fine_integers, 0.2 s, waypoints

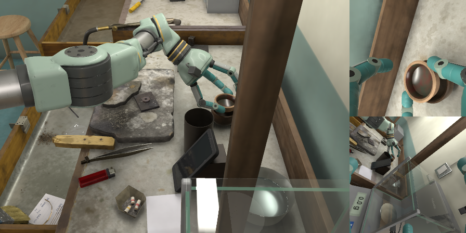R 484 -108 1139, 25 96 -14, 94 -20 29, 142, tips 0 -82 147, 71 41 147, -71 41 147. L 664 557 865, 77 -29 -57, -58 -71 -41, 58, tips 0 39 147, 28 -16 146, -35 -21 147. Camera 539 -103 1370, -1 75 -66, 100 2 0
48371,-10838,113901,-13747,-14352,-15048,14210,0,-8181,14669,7068,4079,14675,-7069,4079,14675,66363,55739,86498,-24577,11732,-14164,5824,0,3912,14661,2761,-1592,14552,-3459,-2082,14685

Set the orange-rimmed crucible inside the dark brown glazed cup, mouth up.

48378,-10865,113897,-13737,-14351,-15059,14210,0,-8180,14669,7068,4079,14675,-7068,4079,14675,66253,55868,85202,-24581,11729,-14155,4320,0,3350,14563,2786,-1542,14544,-2884,-1352,14553
